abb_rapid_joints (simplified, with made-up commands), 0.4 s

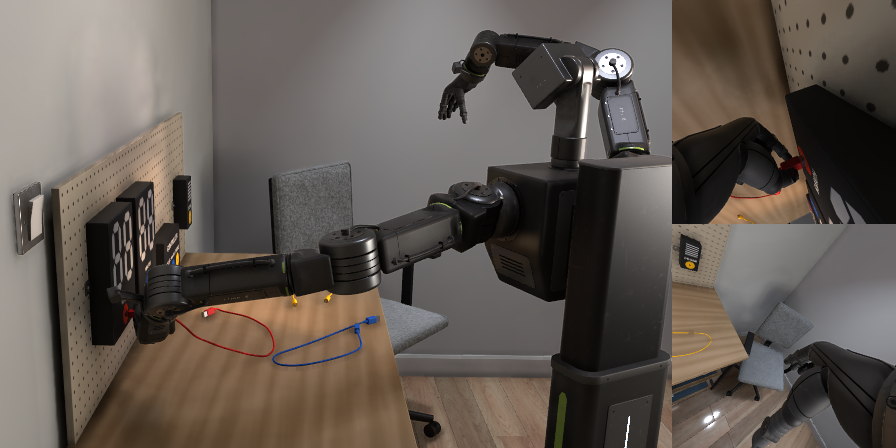R joints 147 20 -124 78 116 -69 47, 562 -94 450, 0 0 -100, 100 0 0, 81, tips 13 -10 103, 18 89 104, 3 90 105, -11 90 102, -24 88 86. L joints 107 111 -113 48 143 -63 102, 273 787 149, 100 2 -1, 1 3 100, 3, tips 13 -28 104, 15 -50 106, 6 -38 53, -9 -36 47, -18 -35 43. Torso joints 676. Base. Camera -1047 1079 654, 86 -45 -24, -46 -89 3
T_ROB_R: MoveAbsJ [147.2,20.3,-124.3,78.3,115.7,-69.3,47.3], v10, fine, tool0;
T_ROB_R: g_MoveTo 80.6;
T_ROB_R: Set_thumb [12.6,-10.4,103.3];
T_ROB_R: Set_index [17.7,89.0,104.3];
T_ROB_R: Set_middle [3.3,89.6,105.3];
T_ROB_R: Set_ring [-10.5,89.9,102.2];
T_ROB_R: Set_little [-23.7,87.8,85.8];
T_ROB_L: MoveAbsJ [107.2,111.4,-113.3,47.9,142.6,-62.7,101.6], v10, fine, tool0;
T_ROB_L: g_MoveTo 3.1;
T_ROB_L: Set_thumb [13.2,-28.0,104.2];
T_ROB_L: Set_index [15.0,-49.8,105.8];
T_ROB_L: Set_middle [5.6,-37.6,53.1];
T_ROB_L: Set_ring [-8.6,-35.6,46.8];
T_ROB_L: Set_little [-18.2,-34.8,43.1];
Set_torso [675.9];
Set_base [0.0,0.0,0.0];

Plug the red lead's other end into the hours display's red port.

T_ROB_R: MoveAbsJ [147.4,20.5,-124.3,78.5,115.7,-69.3,47.3], v10, fine, tool0;
T_ROB_L: MoveAbsJ [105.3,114.4,-111.2,52.9,141.4,-61.1,103.0], v50, fine, tool0;
T_ROB_L: g_MoveTo 6.9;
T_ROB_L: Set_thumb [13.2,-25.5,104.1];
T_ROB_L: Set_index [15.0,-51.8,105.8];
T_ROB_L: Set_ring [-8.9,-35.1,47.2];
T_ROB_L: Set_little [-17.9,-34.8,43.2];
Set_base [0.1,-0.1,0.0];
